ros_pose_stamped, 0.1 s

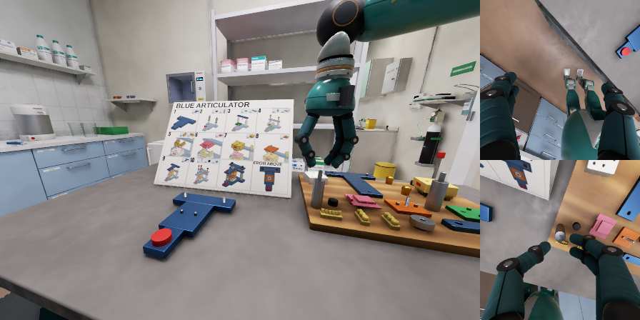R 415 -322 125, 0 0 -100, -26 -97 0, 29, tips 0 -23 145, 12 23 147, -12 23 146. L 398 228 232, 0 0 -100, 0 -100 0, 126, tips 0 75 145, 12 -74 147, -12 -74 147. Base. Head -24 14. Camera 193 -38 206, 88 -39 -25, -41 -91 0
right_pose: {position: {x: 0.4154, y: -0.3217, z: 0.1249}, orientation: {x: 0.992, y: -0.130, z: 0.002, w: 0.001}}
right_gripper: {position: 0.0289}
right_thumb: {thumb_x: 0.0000, thumb_y: -0.0233, thumb_z: 0.1455}
right_index: {index_x: 0.0115, index_y: 0.0227, index_z: 0.1466}
right_middle: {middle_x: -0.0115, middle_y: 0.0226, middle_z: 0.1462}
left_pose: {position: {x: 0.3979, y: 0.2275, z: 0.2322}, orientation: {x: 1.000, y: 0.001, z: 0.000, w: 0.001}}
left_gripper: {position: 0.1261}
left_thumb: {thumb_x: 0.0000, thumb_y: 0.0751, thumb_z: 0.1454}
left_index: {index_x: 0.0115, index_y: -0.0741, index_z: 0.1465}
left_middle: {middle_x: -0.0115, middle_y: -0.0741, middle_z: 0.1465}
base: {forward: 0.0000, left: 0.0000, turn_left: 0.000}
head: {pan: -0.419, tilt: 0.250}

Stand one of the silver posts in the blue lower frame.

right_pose: {position: {x: 0.4163, y: -0.3221, z: 0.1200}, orientation: {x: 0.992, y: -0.130, z: 0.001, w: 0.001}}
right_gripper: {position: 0.0272}
right_thumb: {thumb_x: 0.0000, thumb_y: -0.0213, thumb_z: 0.1455}
right_index: {index_x: 0.0115, index_y: 0.0217, index_z: 0.1466}
right_middle: {middle_x: -0.0115, middle_y: 0.0231, middle_z: 0.1461}
left_pose: {position: {x: 0.3979, y: 0.2275, z: 0.2319}, orientation: {x: 1.000, y: 0.001, z: -0.001, w: 0.001}}
base: {forward: -0.0001, left: 0.0001, turn_left: 0.000}
